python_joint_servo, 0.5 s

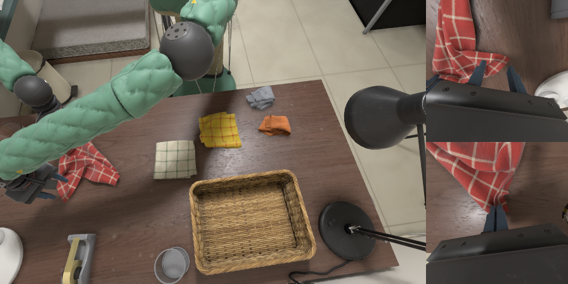R joints 94 60 -115 116 -108 58 33, 715 -304 28, 23 10 -97, 47 -88 2, 2. L joints 89 -6 -105 52 99 -77 -50, 908 -251 76, 0 0 -100, 96 -30 0, 46. Torso joints 591. Base. Camera 963 257 740, -39 -7 -92, -16 99 -1
right.servo_j([1.638, 1.041, -2.005, 2.021, -1.884, 1.011, 0.584])
right.gripper.move(0.002)
left.servo_j([1.561, -0.111, -1.837, 0.907, 1.726, -1.347, -0.869])
left.gripper.move(0.046)
torso.move(0.591)
base.move(0.000, 0.000, 0.000)

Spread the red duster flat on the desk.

right.servo_j([1.635, 1.045, -2.003, 2.025, -1.894, 1.003, 0.590])
right.gripper.move(0.000)
left.servo_j([1.554, -0.123, -1.835, 0.886, 1.721, -1.344, -0.889])
